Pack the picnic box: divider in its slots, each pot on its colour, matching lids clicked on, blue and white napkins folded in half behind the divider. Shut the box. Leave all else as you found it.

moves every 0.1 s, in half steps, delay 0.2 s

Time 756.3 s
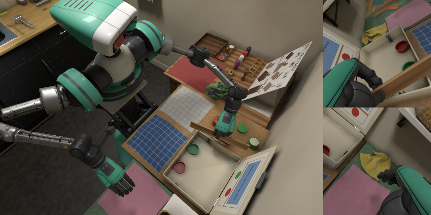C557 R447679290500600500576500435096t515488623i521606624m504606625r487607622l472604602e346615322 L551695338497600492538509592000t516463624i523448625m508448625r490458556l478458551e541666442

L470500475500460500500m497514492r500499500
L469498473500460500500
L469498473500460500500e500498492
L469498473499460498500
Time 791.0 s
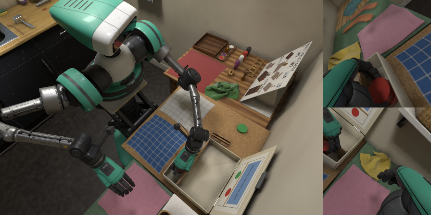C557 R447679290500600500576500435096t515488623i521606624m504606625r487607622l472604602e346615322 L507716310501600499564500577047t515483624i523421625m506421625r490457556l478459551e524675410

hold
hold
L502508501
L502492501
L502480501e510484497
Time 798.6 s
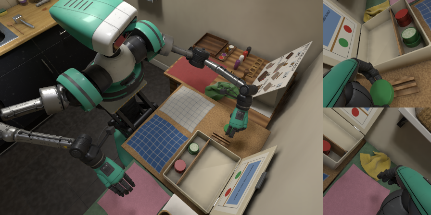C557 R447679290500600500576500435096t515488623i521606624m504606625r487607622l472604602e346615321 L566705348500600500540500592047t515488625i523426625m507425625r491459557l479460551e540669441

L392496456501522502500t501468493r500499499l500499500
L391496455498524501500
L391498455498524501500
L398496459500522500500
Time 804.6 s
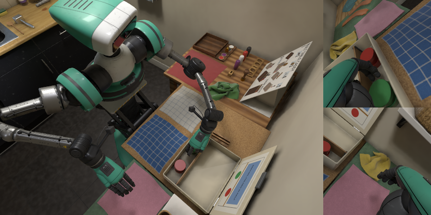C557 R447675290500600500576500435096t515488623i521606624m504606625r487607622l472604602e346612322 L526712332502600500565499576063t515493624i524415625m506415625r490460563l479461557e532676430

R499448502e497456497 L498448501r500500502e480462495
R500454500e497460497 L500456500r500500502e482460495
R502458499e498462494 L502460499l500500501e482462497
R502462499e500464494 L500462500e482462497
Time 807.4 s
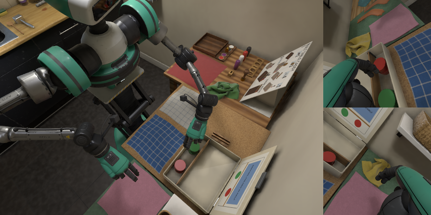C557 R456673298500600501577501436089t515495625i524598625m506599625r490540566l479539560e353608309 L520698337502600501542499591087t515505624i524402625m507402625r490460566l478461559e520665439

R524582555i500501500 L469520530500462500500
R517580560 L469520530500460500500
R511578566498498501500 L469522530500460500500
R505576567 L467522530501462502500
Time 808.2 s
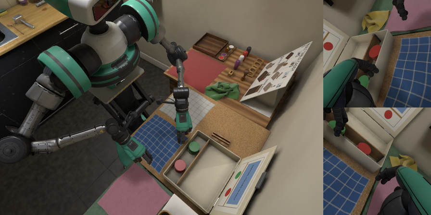C557 R462707323500600500578500438088t515495625i524598625m506599625r490540566l479539560e363643308 L508707350501600500486500599088t515505624i524402625m507402626r490460566l478461559e509676457

R509542531 L469520528500462500500
L469520530500462500500
R500500500 L469522530502462499500
L467522530502460499500
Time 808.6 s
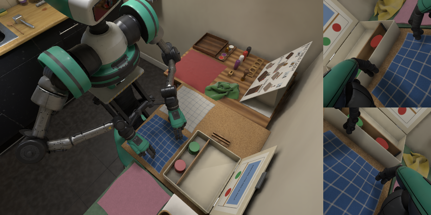C557 R464717330500600500578500438088t515495625i524598625m506599625r490540566l479539560e367652312 L502711356500600499459501591088t515505624i524402625m507402626r490460566l478461559e500681462

L469522530500460500500
L472518525500466500500
L484512515502480499500
hold
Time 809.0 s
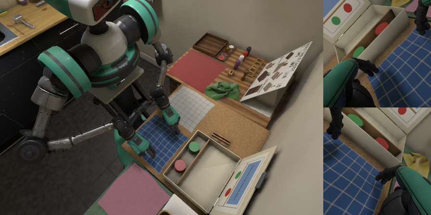C557 R464717330500600500578500438088t515495625i524598625m506599625r490540566l479539560e367652312 L495716362500600499436500577088t515505624i524402625m507402626r490460566l478461559e489684465

hold
hold
R501522502500496500500 L501520504500498500500
R499542502501494502500 L500538506
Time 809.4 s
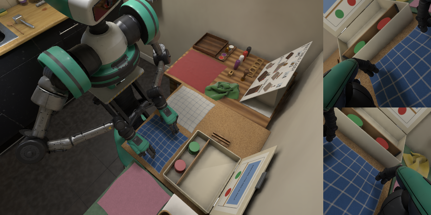C557 R464717330500600500578500438088t515495625i524598625m506599625r490540566l479539560e367652312 L495716362500600500433500574088t515505624i524402625m507402626r490460566l478461559e488684465

R499546502 L500542506500498500500
R499536502500498500500 L499532504500498500500
R501528502 L501526504
R500520500 L501522502
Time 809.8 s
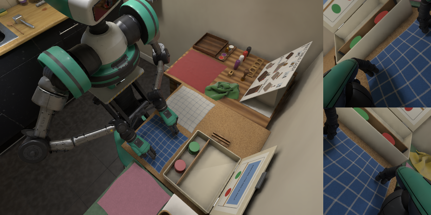C557 R464725330499600500580500440088t515495625i524598625m506599625r490540566l479539560e367655313 L495724363500600500432500573088t515505624i524402625m507402626r490460566l478461559e486684467

R500512500 L500512500
R498506501
Rm501500501
hold
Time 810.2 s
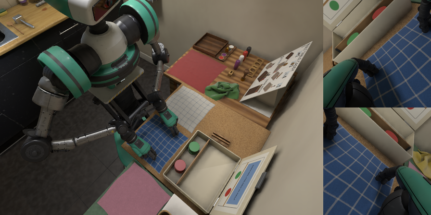C557 R464727330501600499580499440088t515495625i524598625m506598625r490540566l479539560e367656314 L495726364500600499432501573088t515505624i524402625m506402625r490460566l478461559e486684467

L500504500
L500508500
L500510500
hold
L500510500
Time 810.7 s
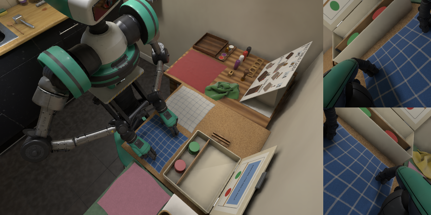C557 R464727330501600499580499440087t515496625i524598625m506598625r490540566l479539560e367656314 L495727363501600499432502573088t515505624i524402625m506402625r490460566l478461559e486684468

hold
Rt499499499m501501500 Lm501499501
Rt499502500i500497500m500497500 Lt500496500i500503500m500503501
R500506500t500505500i500495500m500495500 L498508501t500494500i500505500m500506501
R501506502t500506500i500495500 Li500505500
R501506502i500495500m500494501 L498508499t500494500i500505500
Rt500506500i500495500 L498508501t500493500i500505500
Rt500507501i500495500m501494501 Lt500493500i500505500m501506500
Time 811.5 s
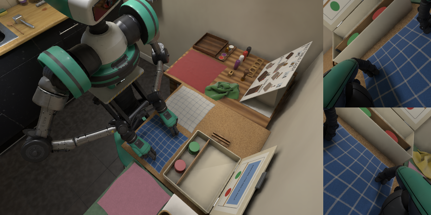C557 R465727330501600499580499440081t515499624i524592625m506597625r490540566l479539560e367656314 L495727363501600499432502573081t515501624i524407625m505403625r490460566l478461559e486684467

Rt500507500i500495500 Lt500493500i500505500m501501500
Ri500495500 Lt500493500i500505500
Ri500495500m501499500 Lt500493500i500506500
Rt500507500i500495500 Lt500493501m501501501
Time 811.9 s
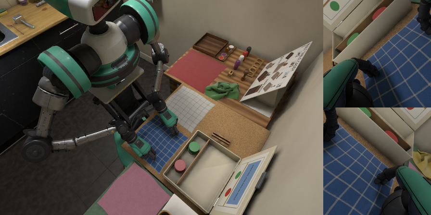C557 R465727330501600499580499440074t515503624i524586625m506597625r490540566l479539560e367656314 L495727363501600499432501573075t515497624i524410625m505403625r490460566l478461559e486684467

Ri500495500 Lt501493501
Rt500507500 Li500506501
Rt501507500 Lt501495500i500506500
Ri500495500 Lm501501500
Rt501506501 Lt500496500
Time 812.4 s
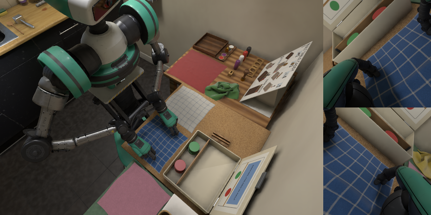C557 R465727330501600499580499440070t514506624i524585625m506597625r490540566l479539560e367656314 L495726363501600499432501573071t515494624i524414625m506403625r490460566l478461559e486684467

Rt500506501 Lt500495500i500505500
Ri500499500
Rt501505500i500501500
Rt501504500 Li500501500
hold
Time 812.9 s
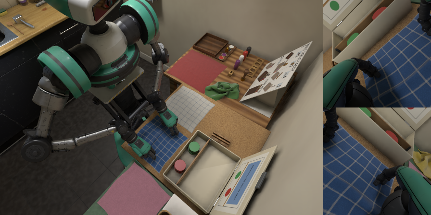C557 R464727331500600500580500440067t514509624i524584625m506597625r490540566l479539560e367656314 L495726363500600499432501573069t514493624i524414625m506403625r490460566l478461559e486684467

Rt501504500 Lt500495500
Lt501494500i500503500m501504501
Lt501483499i499509500m500510501r500500498l501499498
Lt502471496i499515499m500516500r500500497
Lt502468495i499517499m500518499l501499497
Lt502474494i499516498m500520498r500500497l501500497
Rt501506500i500497500m500496501 Lt501484495i499514497m500520497r500500497
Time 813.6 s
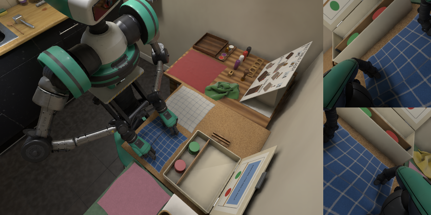C557 R464727331500600500580500440067t514509624i524584625m506597625r490540566l479539560e367656314 L495726363501600499432501573044t516474623i523424625m506408625r490460564l479461558e486684467

Rt502518498i499491499m500490500r500500497l500500498 Lt501488496i499516497m500515498l500500498
Rt502530496i499486499m500484500l501500497 Lt501491498i499516497m500510499r500500497l500500498
Rt503532494i499485498m500482499r500500497 Li499513497m500507499l500500498
Rt502526493i499486498m499482498r500500497l501501497 Lt500494498i499512497m500506499r500499497l500499498
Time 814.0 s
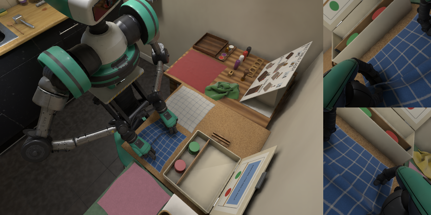C557 R465727331500600500580500440058t515513624i523579625m506595625r490540565l479539559e367656314 L495727363500600499432501573004t517453617i523437623m506430622r490460561l479461555e486684467

Rt501516495i499487498m499481498r500500497 Lt500493498i499513497m500506499l500499498
R494506502t501511497i500489498m499483498r500500497l500500497 L499506504t500492497i499514496
Rt500508498i500491498m500487498r500500497l500500498 Li498515496m500505499r500499499l500499499
Rt501507498i500491498m500489498l500500498 Lt501490496i498516496m500505499l500499499
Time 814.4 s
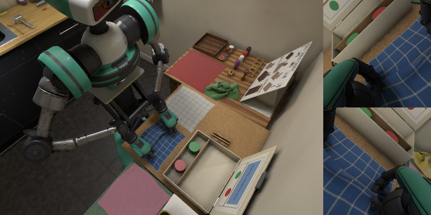C557 R465727330500600499580499440006t517546617i522560623m506574623r490540561l479540555e367656314 L495726363500600499432501573000t517451618i524439624m506437622r490459558l479460552e486684467

Rt501508497i499490498m500493499r500501497l500501498 Lt501489495i497516495m500505498r499499499
Rt501508497i499489497m500495499 Lt501488495i497516495m500505499r499499499
Rt501510496i498488497m500495499l500501498 Lt501486494i497517494m500506498
Rt501511496i498488496m500495499r499501499 Lr500499499
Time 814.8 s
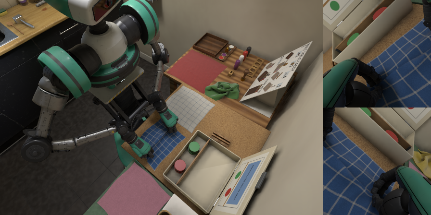C557 R465727330500600500580499440000t517548618i523559623m506564622r491540558l479540553e367656314 L495726363500600499432501573000t517452619i524440625m506439622r490458557l478459551e486684467

Ri498487496m500495499l500501499 Li497518494m500506498
R497506503t502511495i498486496m500495499r499501499 L496510501t501485493m500507498
Rt502512495m500494499r500502499
Rt502512495i498486496 Lt502484492i497518493m500507497r500499500
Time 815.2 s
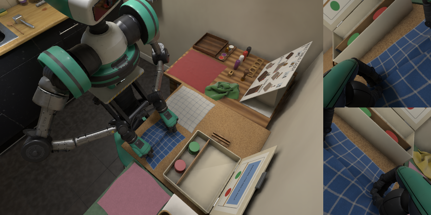C557 R465727330500600499580499440000t516550618i523558624m506562622r490541557l478541551e367656314 L495726363500600499432501573000t517452620i524441626m506439623r490458556l478459551e486684467

Ri498486495m500494498 Lt502483492i497519493m500507497
R497506503t502511495i498486495m500493498
Rt502512494m500493497
Lt502482491m500508496
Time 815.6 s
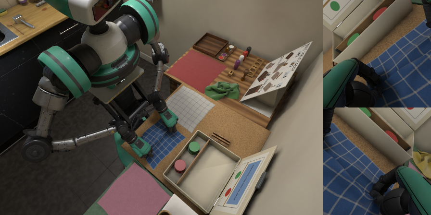C557 R465727330501600499580499440000t516553618i524554625m506560623r490543556l478541551e367656314 L495726363500600499432501573000t517452620i524441627m506440623r490457556l478459551e486684467

R499498504t502510495m500494497 L496502501t501484493i497518493m500507497
R501480504t502509497i496489496m500495498 L498484499t501486494i497517494m500506498
R504462499t501507497 L499466496t501487495m500505498
R506452498 L503452495t501488495e511498488
R504462499 L501462498
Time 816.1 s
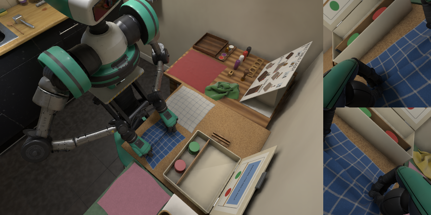C557 R465723331500600500580500440000t515553619i524553625m506560623r490543556l478541551e367655313 L495723363500600500432500573000t516452621i524442627m506440623r490457556l478459551e486685466

Rt502508497
R500496500t502507497 Li497516494
Lt501489495
Rm500495498
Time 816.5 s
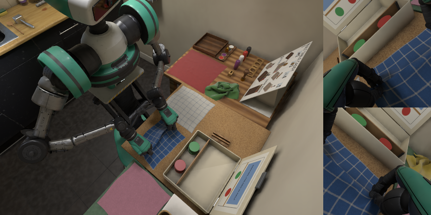C557 R465718330500600500580500440000t515552620i524553625m506560623r490543556l478541551e367654312 L495718362500600500432500573000t516452621i524442627m506440623r490457556l478459551e487684465

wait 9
Ri498490496
hold
hold
hold
hold
hold
hold
hold
R500498500t502505498i497492497m500497499
Rt501491502i499503499m500504500r500499502l500499501
R500496500t501477505i501518501m500514502r500498507l501498505
Rt501464505i501522501m500519502r500498509l501498508
Rt500469503i500521500
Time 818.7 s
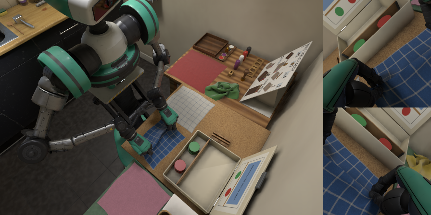C557 R465718330500600500580500440000t514550620i524554625m506561623r490542557l478541552e367653312 L495718362500600500432500573000t516452621i525442627m506440623r490457556l478459551e487684465

Ri499513499m500508500r500500504
hold
hold
hold
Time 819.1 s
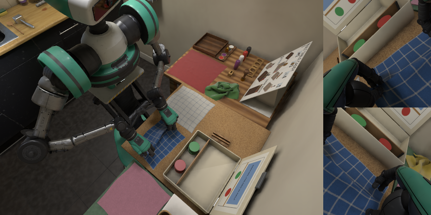C557 R465718330500600500580500440048t515515624i524579625m506579625r490540566l479539559e367653312 L495718362500600500432500573000t516452621i525442627m506440623r490457556l478459551e487684465

R496520501
R494538500
R492540500
R494532502
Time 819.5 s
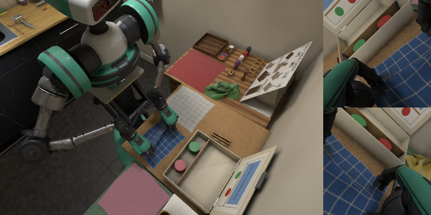C557 R465721330500600500580500440050t515514624i524580625m506579625r490540566l479539559e367654313 L495718362500600500432500573000t516452621i525442627m506440623r490457556l478459551e487684465

R498524501
R500520500
hold
hold
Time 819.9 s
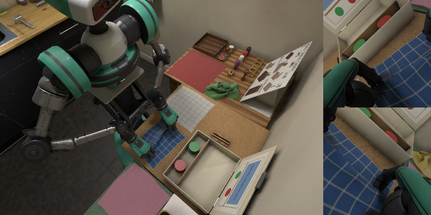C557 R464727330500600500580500440050t515514624i524579625m506579625r490540566l479539559e367656314 L495718362500600500432500573000t516452621i525442627m506440623r490457556l478459551e487684465

Rm500501501
Ri500500501
Rt501504501i500498501m500498501
R501508502t501505500i500495500m500496500
Ri500495500m500495500
Ri500494500m500495500
Rt501501500m500495500
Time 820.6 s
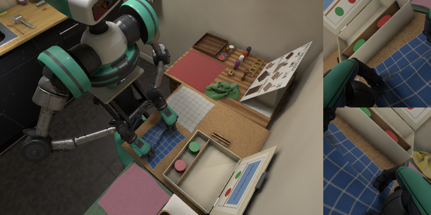C557 R464727330500600500580500440048t514514625i523577626m506577625r490540566l479539559e367656314 L495718362500600500432500573000t516452621i525442627m506440623r490457556l478459551e487684465

R499508502m500495500
Ri500497500m500495500
Ri500499499m500495500
Rm500495500
